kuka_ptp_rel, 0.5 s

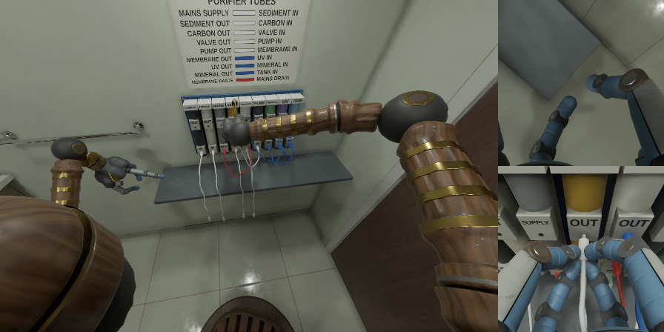R joints 3 104 -108 99 34 -60 -127, 780 279 1151, 79 39 -47, 0 -77 -64, 6, tips 0 -13 179, 19 0 176, 0 12 179, -8 0 177. L joints 99 44 -56 112 61 -112 6, 469 671 979, 33 -13 -94, -91 -32 -27, 24, tips 0 22 179, 146 0 158, 0 -22 179, -146 0 157. Torso joints 338. Base. Head 15 44. Camera 114 25 1586, 69 19 -70, 26 -97 0

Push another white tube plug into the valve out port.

R: PTP_REL {A1 -0.88, A2 -0.48, A3 -0.23, A4 -2.95, A5 0.54, A6 1.66, A7 -1.34}
R: GRIP(0.0)
L: PTP_REL {A1 -0.09, A2 0.04, A3 -0.03, A4 -0.19, A5 -0.05, A6 0.08, A7 -0.04}
